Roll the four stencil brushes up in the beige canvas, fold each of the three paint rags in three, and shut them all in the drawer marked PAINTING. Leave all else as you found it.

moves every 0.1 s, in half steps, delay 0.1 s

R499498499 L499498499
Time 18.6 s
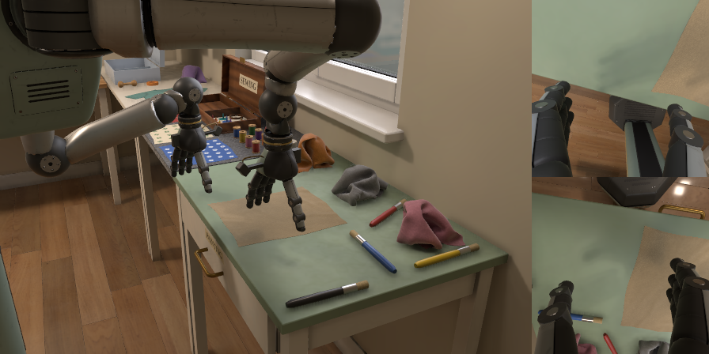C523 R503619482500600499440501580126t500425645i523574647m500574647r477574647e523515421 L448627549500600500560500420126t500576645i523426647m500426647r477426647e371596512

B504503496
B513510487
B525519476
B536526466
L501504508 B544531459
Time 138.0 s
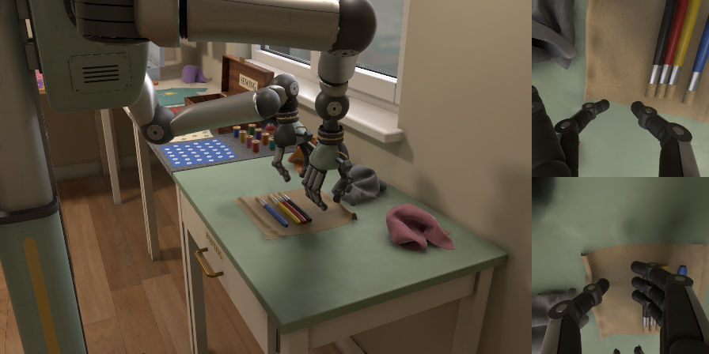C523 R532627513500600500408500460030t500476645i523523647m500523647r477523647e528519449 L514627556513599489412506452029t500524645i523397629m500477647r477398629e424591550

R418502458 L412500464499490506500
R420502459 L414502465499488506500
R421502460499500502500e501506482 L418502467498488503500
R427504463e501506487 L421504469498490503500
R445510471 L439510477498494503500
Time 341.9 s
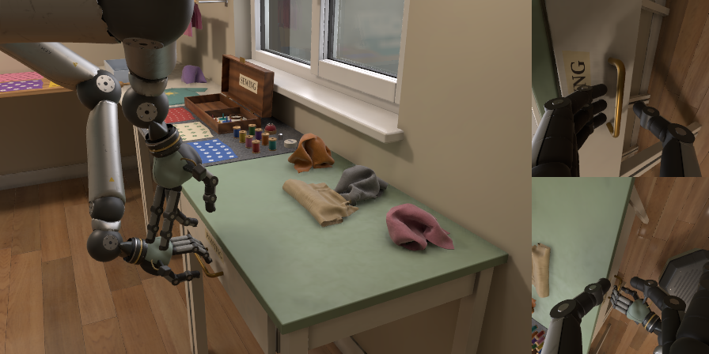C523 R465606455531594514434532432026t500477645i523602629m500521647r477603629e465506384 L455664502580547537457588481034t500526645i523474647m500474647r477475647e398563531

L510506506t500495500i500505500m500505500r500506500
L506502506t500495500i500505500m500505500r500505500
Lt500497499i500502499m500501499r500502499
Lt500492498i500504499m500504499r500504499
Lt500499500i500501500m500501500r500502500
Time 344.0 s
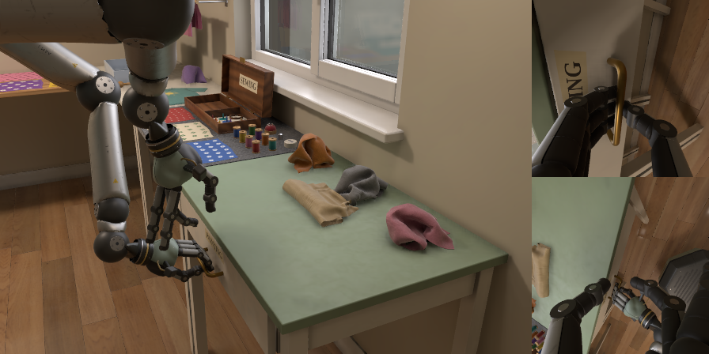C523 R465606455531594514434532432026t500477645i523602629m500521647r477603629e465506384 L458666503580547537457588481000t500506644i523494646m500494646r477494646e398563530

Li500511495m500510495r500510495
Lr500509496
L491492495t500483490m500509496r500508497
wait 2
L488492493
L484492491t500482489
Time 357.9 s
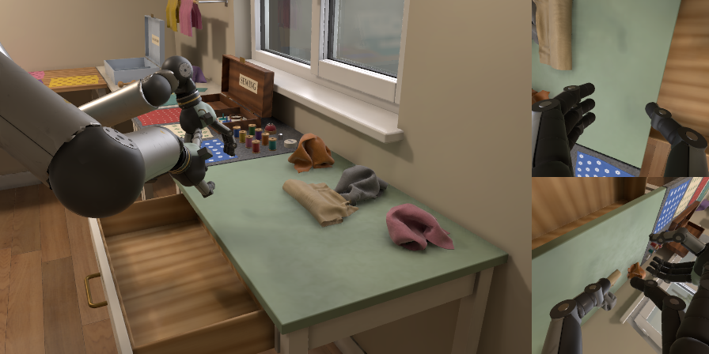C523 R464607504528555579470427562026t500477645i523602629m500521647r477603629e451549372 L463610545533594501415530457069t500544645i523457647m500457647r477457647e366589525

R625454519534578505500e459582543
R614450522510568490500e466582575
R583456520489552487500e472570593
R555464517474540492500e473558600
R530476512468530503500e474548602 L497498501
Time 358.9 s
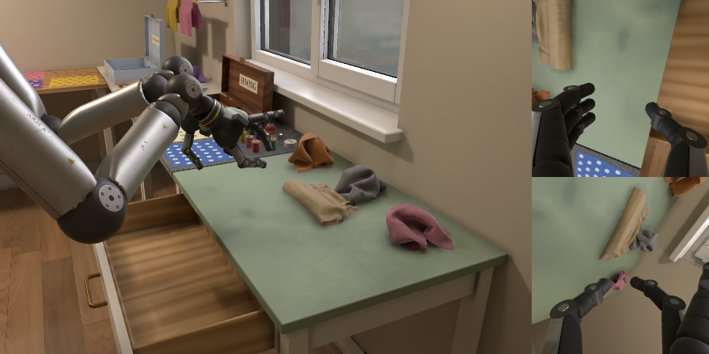C523 R494596508565571528533441573026t500477645i523602629m500521647r477603629e432580409 L463610546533594501415530457069t500544645i523457647m500457647r477457647e366589525

R476514466498516547500
R492512454507520541500
R504512445511524534500
R509514440512526528500
R511512440512526523500
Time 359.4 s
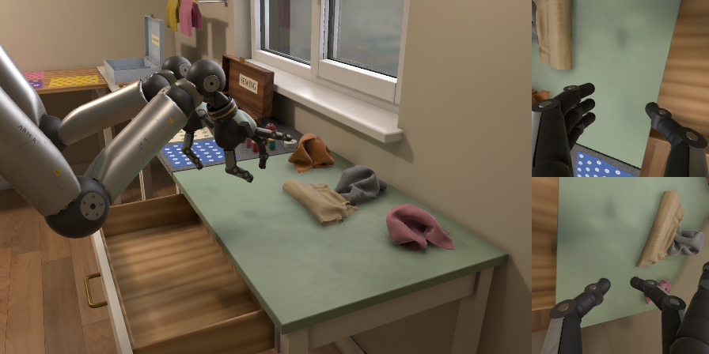C523 R490600497537590521565458563026t500477645i523602629m500521647r477603629e421585422 L463610546533594501415530457069t500544645i523457647m500457647r477457647e366589525

R512512442511524520500
R510512446509522517500
R509510452508520514500
R506510457506518513500
R504510465506514510500
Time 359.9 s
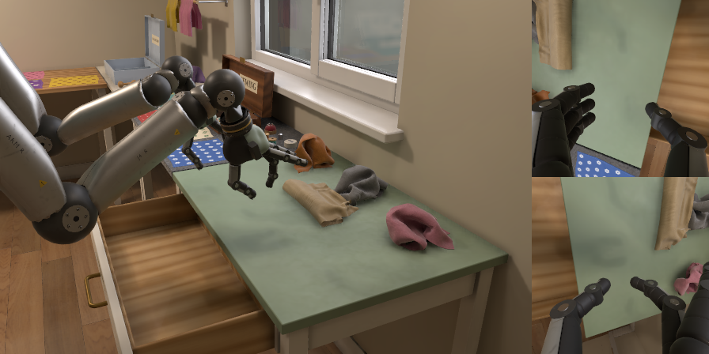C523 R493604482526594524583466543026t500477645i523602629m500521647r477603629e416587422 L463610545533594501415530457069t500544645i523457647m500457647r477457647e366589525

R501506473503512506500
R500504479502508504500
R500502488501504503500
hold
R498498499
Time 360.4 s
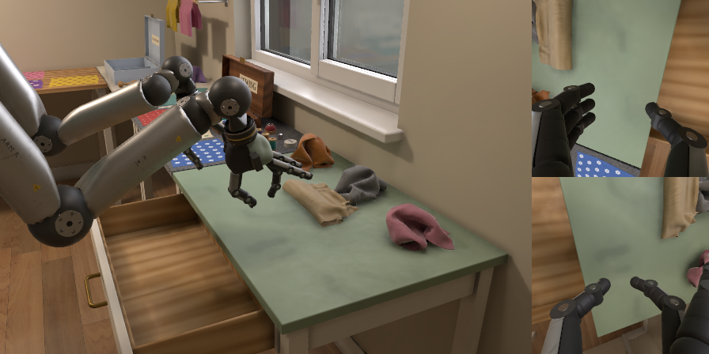C523 R494606477522594525588470536026t500477645i523602629m500521647r477603629e414588421 L463609545533594501415530457069t500544645i523457647m500457647r477457647e366589525

hold
hold
B502500500
B511500500
B524500500
B536500500
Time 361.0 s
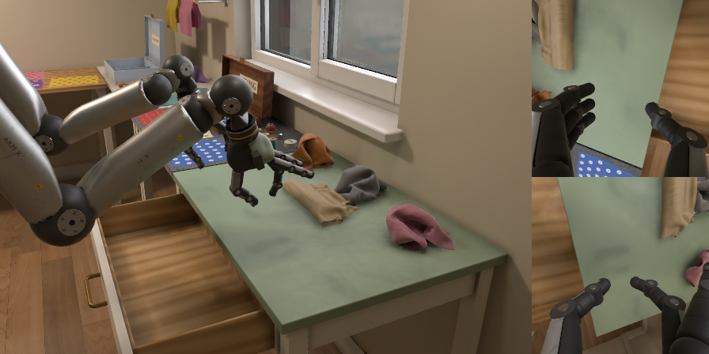C523 R496605478523594525588469536026t500477645i523602629m500521647r477603629e416588421 L464609546534594501415531457069t500544645i523457647m500457647r477457647e367589526

B543500500
B547500500
B546500500
B541500500
B532500500
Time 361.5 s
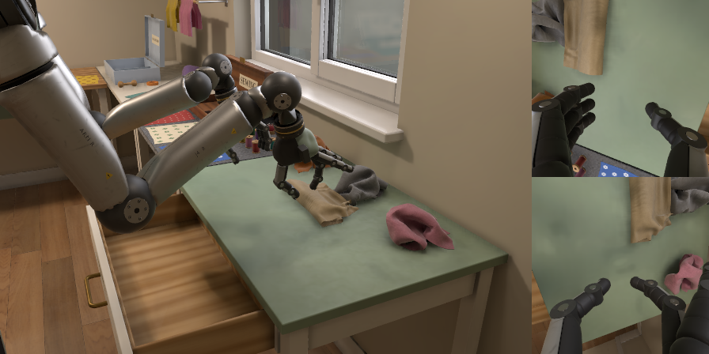C523 R519606488522594524588470536026t500477645i523602629m500521647r477603629e437588431 L488610557533594501415530457069t500544645i523457647m500457647r477457647e388588535

B520500499
hold
hold
hold
hold
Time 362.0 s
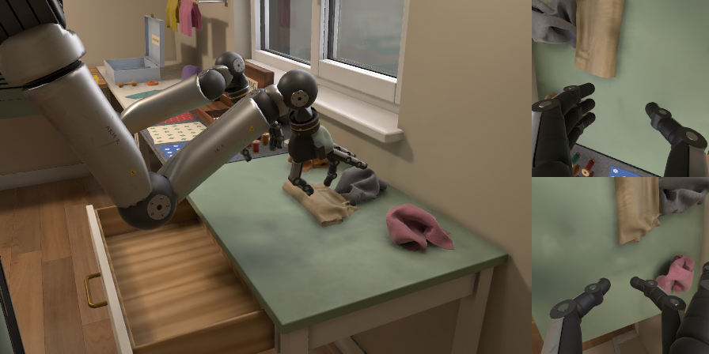C523 R524605491523594525588469536026t500477645i523602629m500521647r477603629e445588434 L493609559534594501415531457069t500544645i523457647m500457647r477457647e396589539

hold
hold
hold
hold
hold
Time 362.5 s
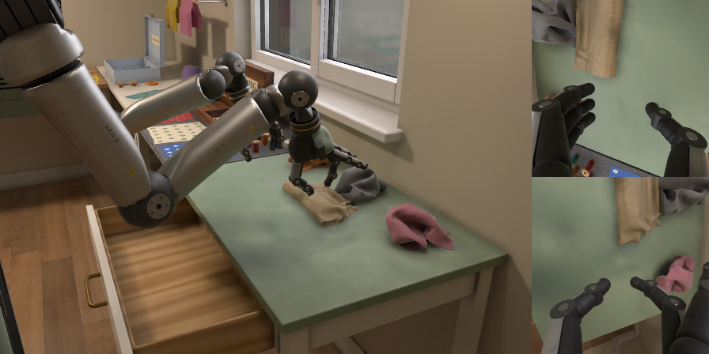C523 R525606491522594524588470536026t500477645i523602629m500521647r477603629e445588435 L494610559533594501415530457069t500544645i523457647m500457647r477457647e396589539

hold
Li500499500r500499500
Lt500506502i500490500m500494501r500489501
Lt500514503i500473499m500484502r500471499
Lt500527501i500451489m500475501r500457492
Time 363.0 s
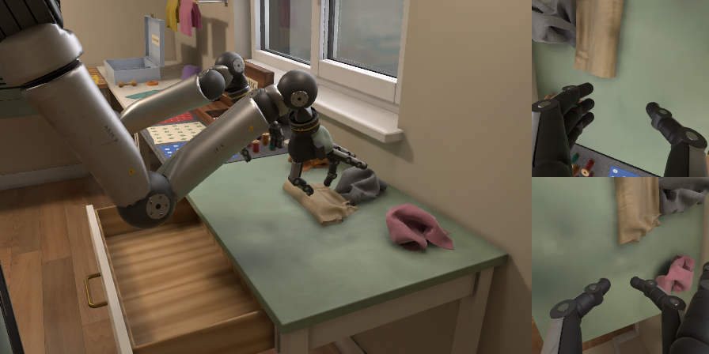C523 R525606491522594524588470536026t500477645i523602629m500521647r477603629e445588435 L494610559533594501415530457074t500547646i523453647m500455648r477452647e396589539

Lt500524499i500455486m500475498r500457486
Lt500517498i500467484r500466484
Lt500509498i500484489r500480488
Lt500507498i500492494
Lt500504499i500496497m500498500r500497497
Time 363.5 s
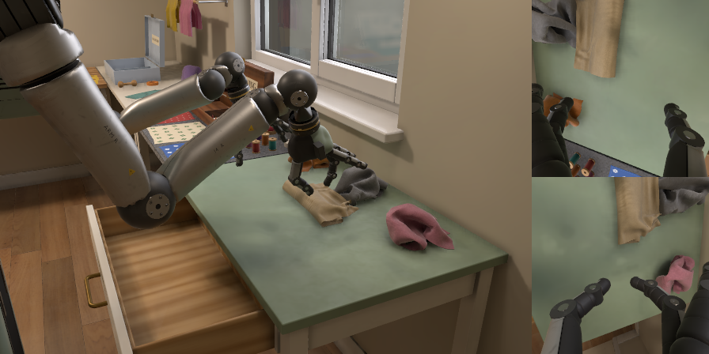C523 R525606491523594525588470536026t500477645i523602629m500521647r477603629e445588435 L494609559533594501415530457126t500572646i523401631m500427646r477399631e396589539

Rt500498500m500502500 Lt500501500m500502501
R500502504499500502500 L504502500499500502500t500498500m500502501r500499499
R503508511 L511506501t500498500m500503500
R506516517498498503500t500496500m500504500 L518510501498500503500t500496500m500504500
R509520521499498506500t500498500m500501500 L521514503497502505500t500496499m500504499
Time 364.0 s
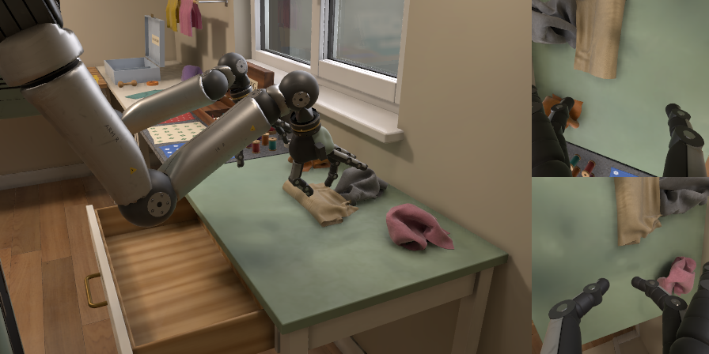C523 R525607492521595524589471536030t500476645i523602629m500523647r477603629e446588436 L495611560532595500415529457126t500573645i523398629m500429647r477400632e398588538

R509518524498500508500t500496500m500504500 L523514504496502507500m500504500
R508520523496500507500t500499500m500501500 L524512502498500508500t500495500m500505500
R508520523497500505500t500496500m500504500 L524512502499500506500t500493500m500505500
R506520522497498505500t500499500m500501500 L522514501497502505500t500495500m500506500
R508518523497498505500t500496500m500504500 L521514503497502505500t500493500
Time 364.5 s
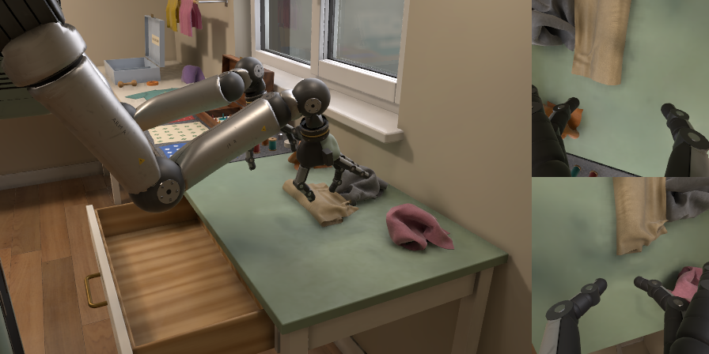C523 R528614499515597521590478537038t500472645i523602629m500527647r477603629e448585443 L502615560526597497412522457111t500566645i523398629m500437647r477399631e406584537

R508518523499500506500t500499500m500501500 L523512504497500505500t500492500m500505500
R509520521499500506500t500496500m500504500 L524512502497500505500t500492500m500507500
R507520520497498505500t500499500m500501500 L521514503497500505500t500493500m500510500
R507518520497498505500t500496500m500504500 L521516503499500506500t500493500m500511500
R507518520499500506500t500493500m500506500 L521514503499500506500t500494500m500504500
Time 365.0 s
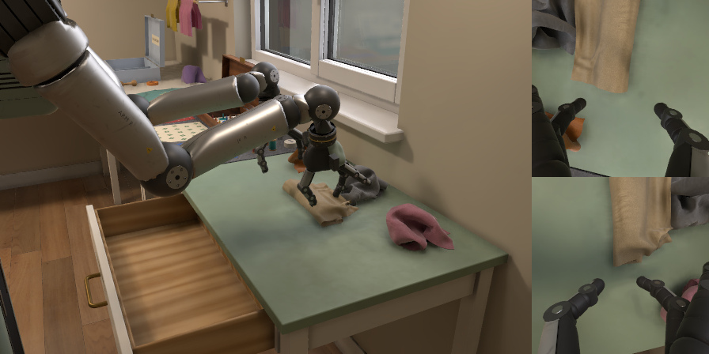C523 R531619505509598519591484539044t500469645i523602629m500530647r477603629e451581450 L509619561520598494411516457091t500556645i523398629m500447647r477399631e415579535

R508518518498500508500t500490500m500510500 L518514501496502507500t500493500m500504500
R507518516496498507500t500488500m500511500 L516516500496502507500t500502500m500505500r500499499
R507516516496498507500m500509500 L515518502496502507500t500499500i500503502m500511500r500501501
R505516515496500507500 L513518501498500508500t500501499i500500499m500501500r500498498
R506516513496500507500 L512516500498500508500t500497499i500499499
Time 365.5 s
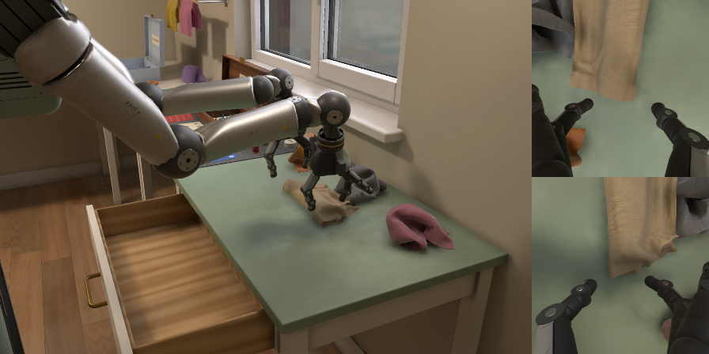C523 R533625510501599516591492540067t500457646i523602629m500542647r477603629e455575457 L514625562513599490410508458078t500553646i523399631m500457647r477400632e423571536

R504516514498498508500 L510516499496500507500t500496500
R503512511499498506500 L508512498497502505500t500497500r500497497
R502508505 L505508498
R499502502t500499500
R498498499500500500500 L498498499500500500500
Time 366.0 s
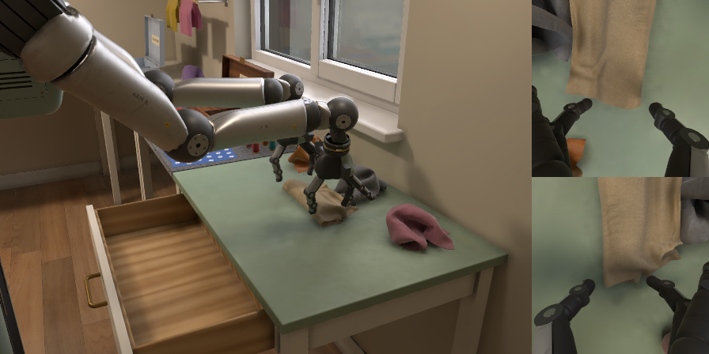C523 R535629513496599514591498541070t500455645i523602629m500543647r477603629e459569462 L517629562507599488409502458078t500549645i523397629m500453647r477400631e429564537

R498496499
hold
L497500498
R498502499 L497502498
R498506499 L497506498
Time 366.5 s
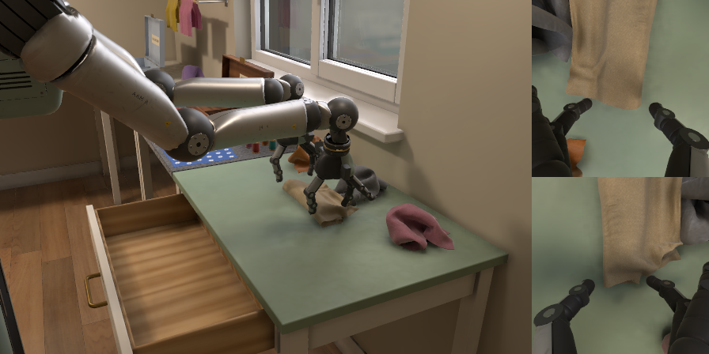C523 R535629513496599514591498541071t500455645i523602629m500543647r477603629e459568462 L517629562507599488409502458078t500549645i523397629m500453647r477400631e430564537

R497512498 L497512498
R497516498 L499514497
R497518498 L500514496
R498516499 L498516495
R498516499 L498518496
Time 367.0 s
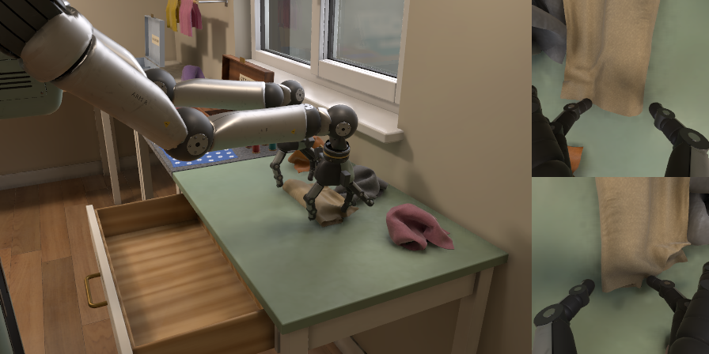C523 R535633513496599514591498541071t500455645i523602629m500543647r477603629e459568463 L517633561507599488409502459078t500549645i523397629m500453647r477400631e430564536

R498516499 L497516498
R497512498 L498510499
R497508498 L497508498
hold
hold
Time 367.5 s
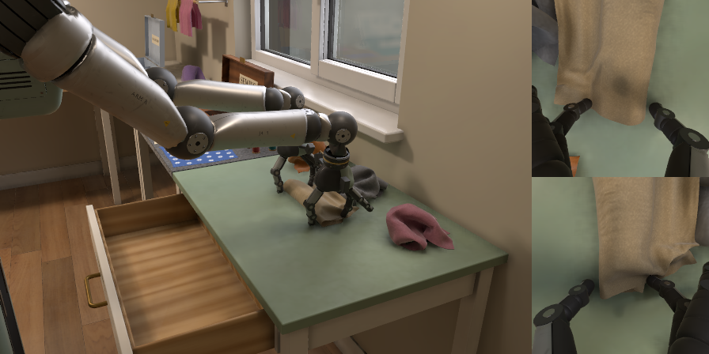C523 R535637513496599514591498541071t500455645i523602629m500543647r477603629e459567463 L517637561507599488409502458078t500549645i523397629m500453647r477400631e431563536

hold
Rt500501500m500498500 Lt500499500m500502500r500498498
Rt500502500m500496500
Rt500505499i500496503m500491499r500497502 Lt500495500i500503503m500508500r500499499
Rt500510499i500494505m500486498r500494505 Lt500491500i500506505m500513499r500502502
Rt500508499i500494505m500491499r500494505 Lt500490500i500506505m500514499r500505504
Rt500502500i500503497m500504501r500503498 Lt500489499i500506505m500512498r500507505
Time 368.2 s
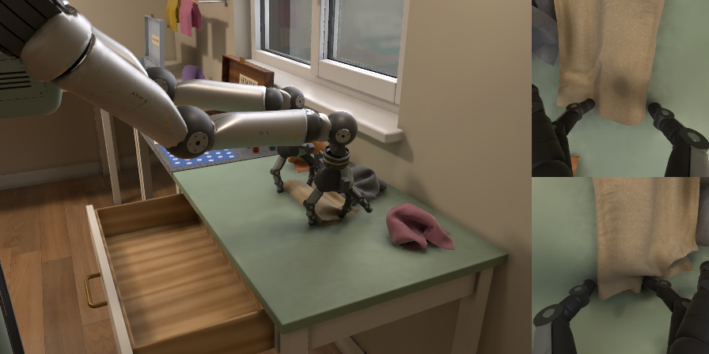C523 R535637513496599514591498541061t500457645i523599632m500536646r477600631e460567463 L517637561507599488409501458070t500547645i523399631m500459647r477401633e431563536

R499500497 Li500506505m500505500r500508506
Rm500507501 L500500500t500497500i500506505m500496501r500504503
Ri500503498m500504500 Lt500497500i500501500m500496501r500499499
Li500495496m500498501r500493495
Rm500501500 Li500496497r500494495
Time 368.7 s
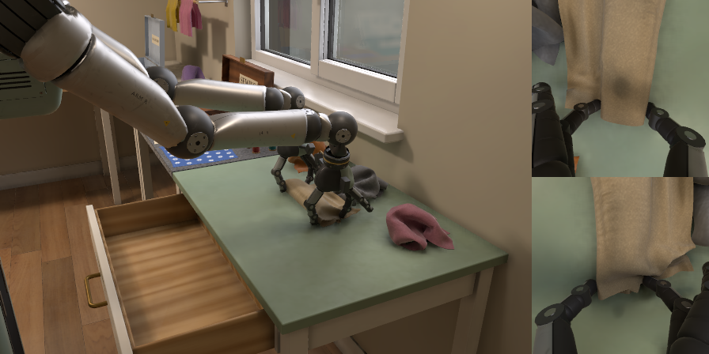C523 R535637513496599514591498541061t500459645i523602629m500539647r477602630e460567463 L517637561507599488409501458055t500539644i523407637m500467646r477409639e431562537

Rt500502500m500497500 Li500495496m500499500r500494495
Rt500505500i500498502m500492499r500498502 Lt500500501i500496497m500497500r500495496
Rt500509499i500495505m500487498r500495505 Lt500502500i500496497m500494500r500494495
Rt500510499i500492506m500487498r500494505 Lt500503500m500494500
Ri500493506m500492499r500493505 Li500496496
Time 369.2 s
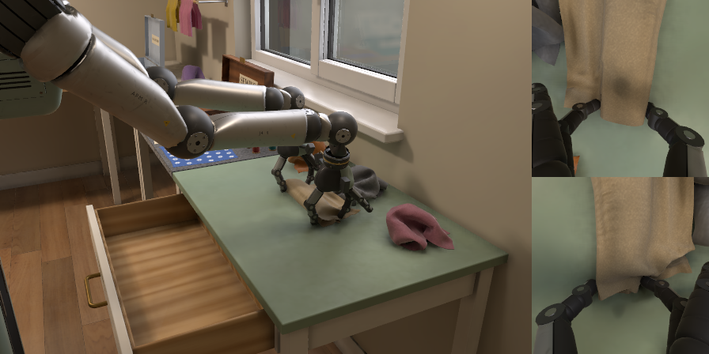C523 R535637513496599514591498541054t500462645i523601630m500533646r477601631e460567463 L517637561507599488409501458056t500539645i523403634m500464646r477399631e431562537

R498500499t500506500i500494505m500496500r500494505 Lt500504500i500496496
Ri500493505m500499501r500493505 Lr500498498
R498500499i500498501m500501501 Lt500501501m500501500r500498498
Rt500502500i500502499m500502501r500498501 Lt500499500m500502500
Rt500498501i500508494m500505501r500505496 Lt500495500i500502502m500507499r500500499
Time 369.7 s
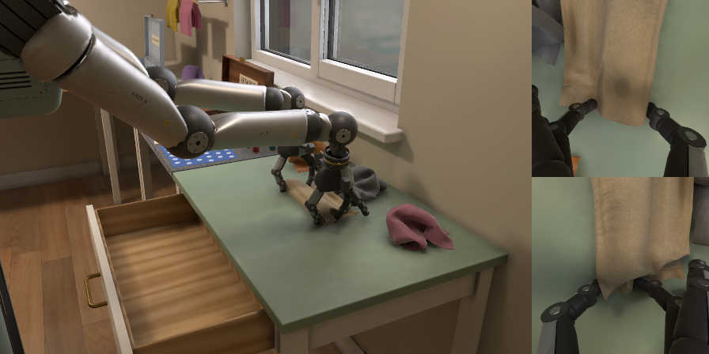C523 R535637513496599514591498541040t500469644i523591639m500526646r477591639e460567463 L518637561507599488409501458062t500541644i523398629m500461646r477399631e431562537

Rt500495501i500509492m500508501r500510492 Lt500491499i500505504m500512498r500503502
Ri500508493m500508501r500511491 Lt500490499i500506505m500513498r500506505
Rt500494500 Li500506505m500508499r500506504
Rt500494500 Lt500494500i500506505
Rt500494501 Lt500495500i500507505m500500501
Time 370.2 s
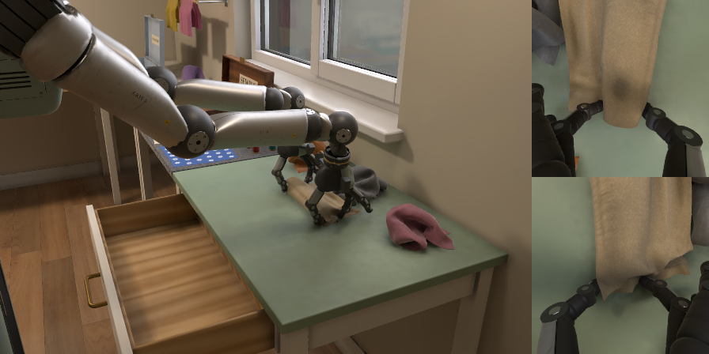C523 R535637513496599514591498541049t500467645i523601630m500534647r477600631e460567463 L517637561507599488409501458042t500534644i523403634m500473645r477407637e431562537

Rm500502500 Li500506504r500496497
Rm500500499 Lt500498500i500503502m500499501r500495496
Rt500501500m500498499 Li500499499m500498501r500495497
Rt500505499i500498502m500492499r500498502 Lt500502501i500494496m500496501r500489492
Rt500508499i500495504m500488498r500496503 Lt500505501i500489492m500493501r500491493
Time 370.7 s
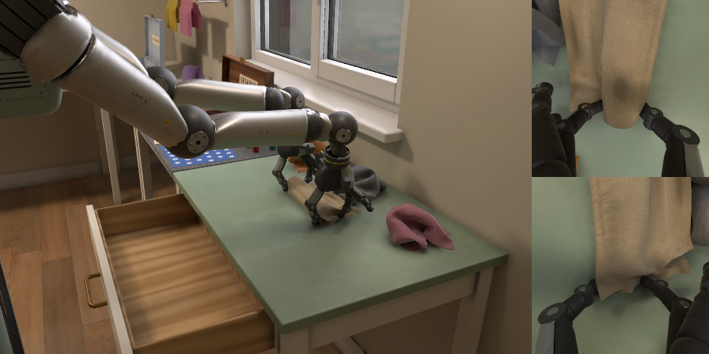C523 R535637513496599514591498541054t500463645i523602629m500534646r477602629e460567463 L517637561507599488409501458041t500531644i523409638m500473646r477411640e431562537

Rt500510499i500494505m500487498r500494505 Li500490492
Rt500509499i500494505r500494505 Lt500506501r500494494
Ri500494505m500496500r500494505 Lt500506501
Ri500493505m500499501r500493505 Lt500506501i500496496
Rt500503500i500494504m500501501r500494504 Lt500503501i500496496m500501500
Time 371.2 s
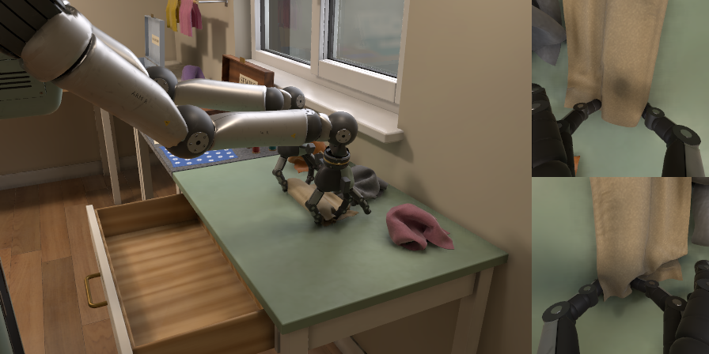C523 R535637513496599514591498541032t500471644i523596635m500521644r477595635e460567463 L518636561507599488409502458050t500534645i523401633m500466647r477400631e431562537

Rt500501501i500497502m500502501r500497502 Lt500501500i500496496r500499500
Rt500499501i500505497m500505501r500505497 Lt500497499i500497497m500505499
R498500499t500496501i500511492m500508501r500510493 Lt500499500i500496496m500501500
Rt500495501i500511491m500508501r500511491 L498500499i500496496
Rt500495501i500506494r500507494
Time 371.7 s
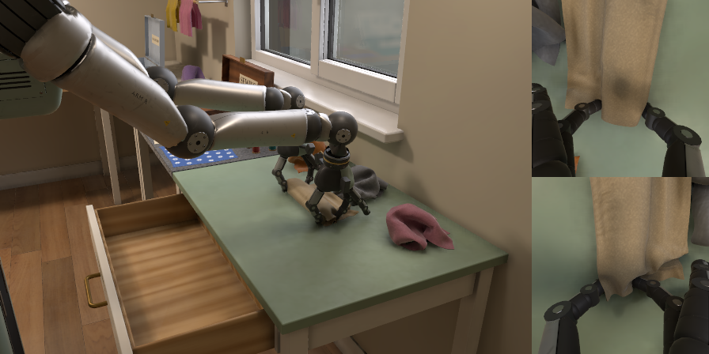C523 R535637513496599514591498541035t500472644i523596635m500525646r477596635e460567463 L517637561507599488409501458047t500534644i523402633m500469646r477397629e431562537

Rt500495501i500503497
Rt500495501 Li500496496
Rt500497501 Lm500501500
Rt500501500m500498500
Rt500505499i500502498m500492498r500497502 Lt500496500m500506499
Rt500508498i500498501m500488497r500494505 Lt500493499i500499499m500511498r500503503
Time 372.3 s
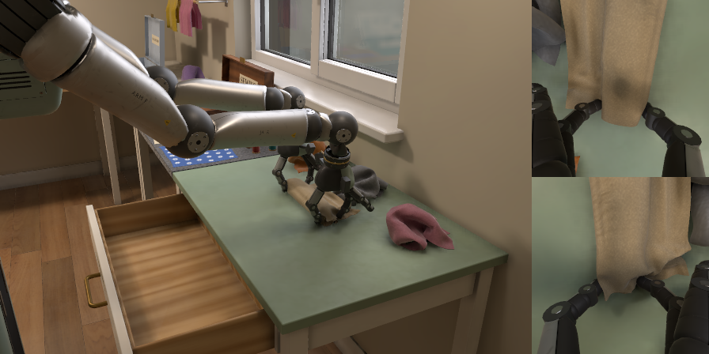C523 R535637513496599514591498541042t500470645i523599632m500529646r477603629e460567463 L518636561507599488409501458048t500534645i523402633m500469647r477398629e431562537

Ri500495504r500494505 Lt500490498i500503502m500514497r500507506
Rt500508498i500494504m500491498r500494505 Lt500490498i500505504m500512497r500508506
Rt500506500i500496503m500495500r500494505 Lt500490499i500505503m500509498r500507506
R498498499t500506499i500498501m500494499r500493505 Lt500492499i500503502m500507499r500506505
Rt500505500m500496500r500493504 L498498499r500507504
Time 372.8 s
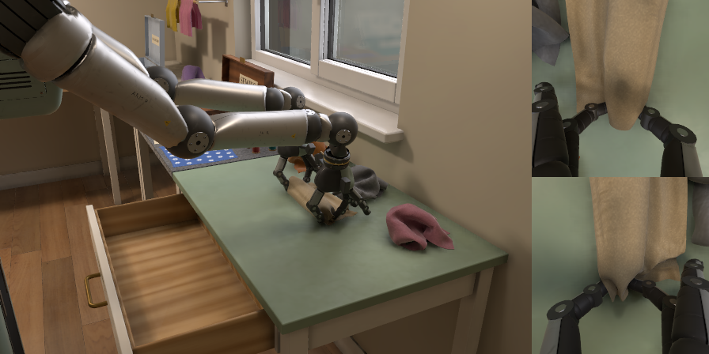C523 R535637513496599514591498541020t500479643i523589640m500516644r477594636e460567463 L518637561507599488409501458023t500525643i523410639m500484644r477406636e431562537

Rt500505500i500501500r500493504 Lt500494500m500504500
Rt500502501m500500501r500493504 Li500498499r500503502
R499498497i500505497m500502502r500494503 Lt500496500m500503500r500498498
Ri500505497r500499501 L497498501t500495499m500504499
Rt500501501m500500501r500503498 Lt500495499m500505499
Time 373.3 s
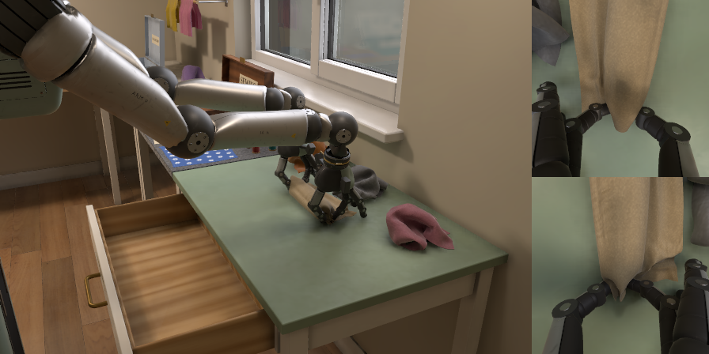C523 R535637513496599514591498541015t500483643i523590640m500515645r477584642e460567463 L518637561507599488409502458013t500519643i523412640m500488644r477415643e431562537

R498498499t500502500i500503497m500498500 Lt500495499m500505499
Rt500503500m500496499r500502499
Rt500504499i500501499m500495498r500498501 Lt500497500
Rt500504499i500501499m500495498r500496502 Lt500500501m500498502
R498498499t500504499i500501499m500495499r500494503 Li500498498m500497502r500493495
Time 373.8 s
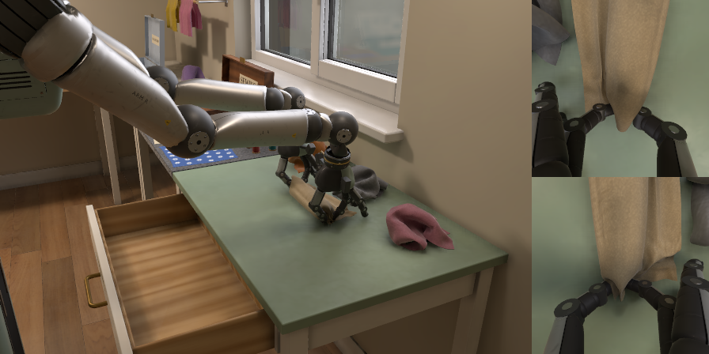C523 R535637513496599514591498541009t500485644i523589640m500512644r477586641e460567463 L518637561507599488409502458003t500514643i523411640m500493643r477416643e431562537

Ri500501499r500494503 Li500496497m500498502r500491494
Rt500503500 L498498499t500499501m500500501
Rt500501501i500504497m500501501r500499500 Li500500499m500501500r500492494
Ri500507495m500501501r500504498 Lt500498500m500502499
Rt500501500i500508495m500500501r500506497 Li500503502m500503499r500496497
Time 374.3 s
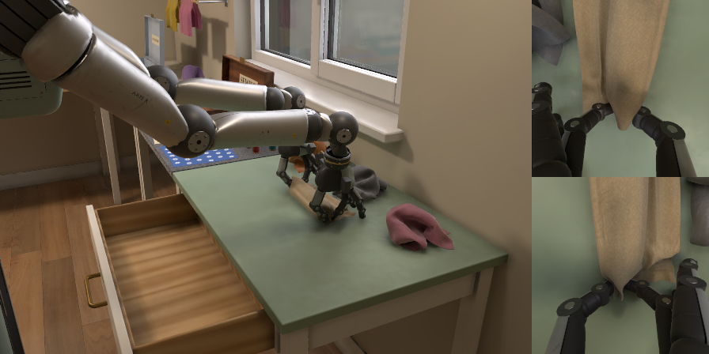C523 R536637513496599514591498541004t500488644i523585642m500509644r477580644e460567463 L518637561507599488409502458005t500514644i523409638m500491645r477410639e432562537

Rt500502500i500508494m500499500r500506497 Lt500497499i500505503m500504499r500497498
Ri500507495m500498500 Lt500496499i500506504m500504499r500498498
Li500506503m500504499r500499499
Rm500498499r500502499 Lt500496499i500506503m500504499
Rt500503499m500497499 Lt500496499i500505503m500505498r500499500
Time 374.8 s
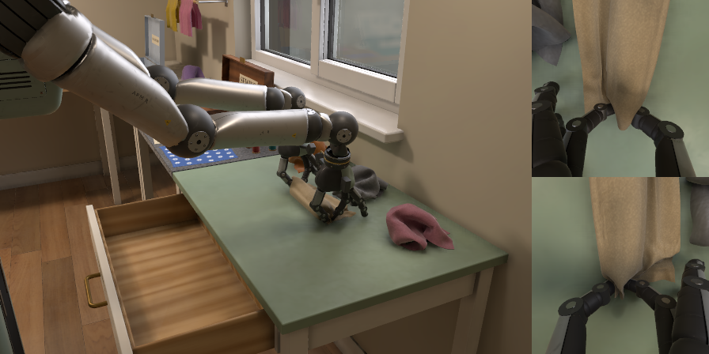C523 R536637513496599514591498541003t500488644i523591639m500509645r477587640e460567463 L518637561507599488409502458001t500512643i523416642m500494644r477412641e432562537

Rr500501500 Li500505502
Ri500503498m500497499r500499501 Lt500495499m500505498r500498499
Ri500502498r500498501 Li500503501m500506498r500500499
Rt500503499i500502499m500496499 Lt500494498m500507497r500502501
Rr500498501 Lt500494498m500508497
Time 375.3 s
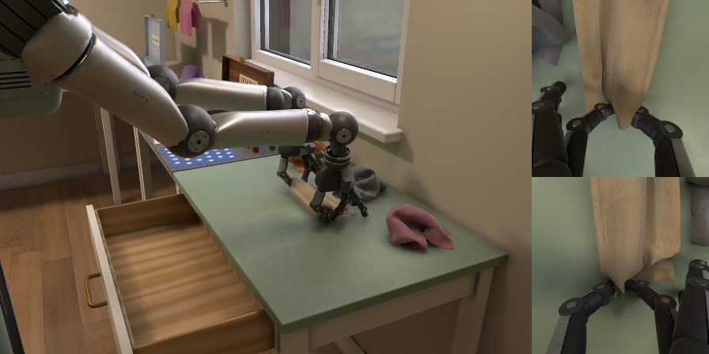C523 R535637513496599514591498541002t500489644i523592638m500509645r477587641e460567463 L518637561507599488409502458000t500512644i523422645m500494645r477412640e432562537

Ri500497502r500498501 Lt500493498r500505503
Ri500497502
Rr500498501 Lm500509496
Ri500498501m500498499r500499500
Ri500499500r500501499 Lt500493497
Rr500503499 Lr500501500
Ri500499500r500504498
R498498499 Lr500501500
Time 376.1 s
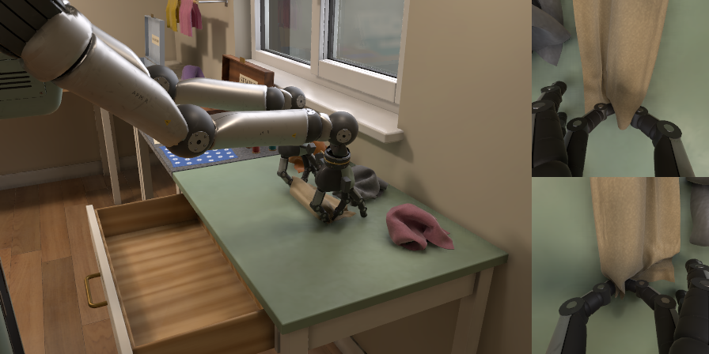C523 R535637513496599514591498541002t500489644i523589639m500509645r477586641e460567463 L518637561507599488409502458000t500511644i523422645m500493645r477418644e432561537

R498496499 L497498498r500503501
R498494499 L497496498r500504501
R498492499 L497492498r500503501
R498490499 L498488496
R496488500 L496486495t500496498m500506498
R496484500 L493486496t500498499i500497499m500502499r500497499
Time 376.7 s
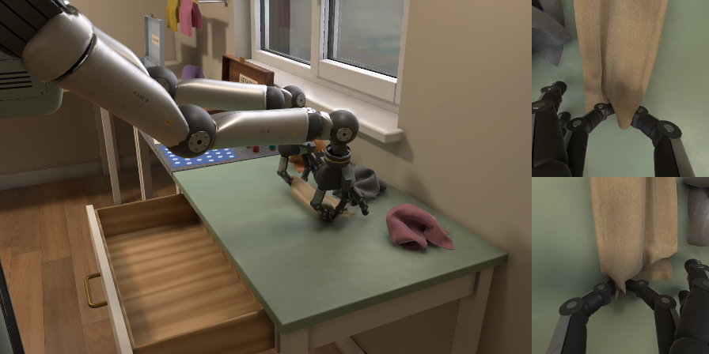C523 R536636513496599514591498541002t500490644i523588640m500509645r477588640e460567463 L518636561507599488409502459000t500511644i523422645m500493645r477422645e431562537

R495482497501500498500 L492484498501500498500i500494497r500494497
R495482497 L492482498i500493496r500493497
R495482497499500497500 L490480497501498498500i500493497r500494497
R497480498500500496500 L490480497502498497500i500495497r500495498
R494482499 L491484495
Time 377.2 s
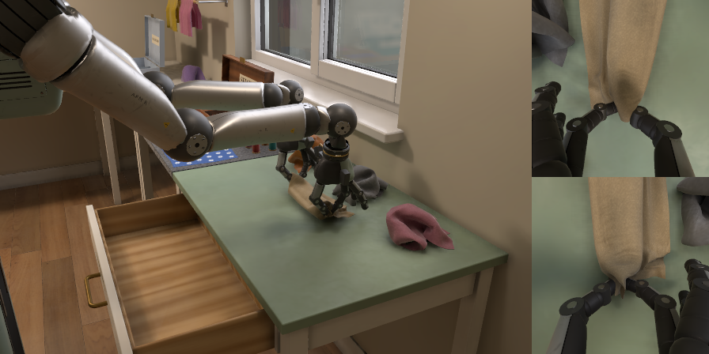C523 R535632513497599514591497541002t500490644i523588640m500509645r477588640e459569462 L517631560509599489409503458000t500511644i523415642m500493645r477415642e429565535

R494484499 L493484496501500498500i500499499r500498499
R497486498501500498500 L495486497r500499499
Lr500498499
Li500499500r500499499
R498496499
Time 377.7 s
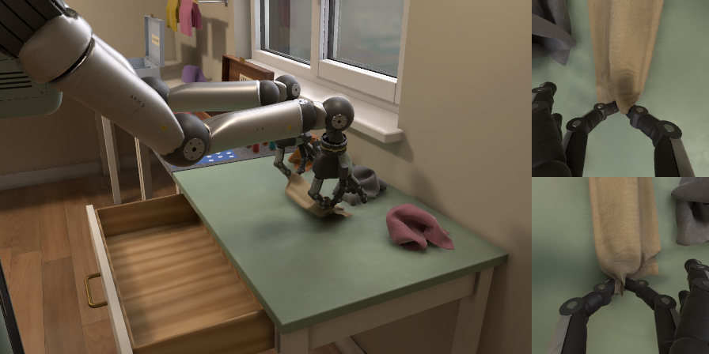C523 R534628513499599515591495541002t500490644i523588640m500509645r477588640e457570461 L516628559510599490409505458000t500511644i523412640m500493645r477411640e427568535

L497496498r500499499
Lr500501500
Lr500501500
hold
hold
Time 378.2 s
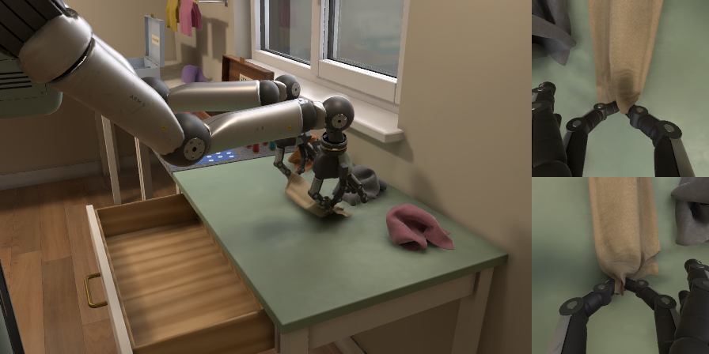C523 R534628513499599515591495541002t500490644i523588640m500509645r477588640e457570461 L516628559510599489409505458000t500511644i523412640m500493645r477412640e426568535

hold
R495494497 L495494497501500498500
R491492495501502498500 L490490497
R488488493502502497500 L486488497501500498500
R486486492 L482486495500500496500
R486484492502500497500 L483484493
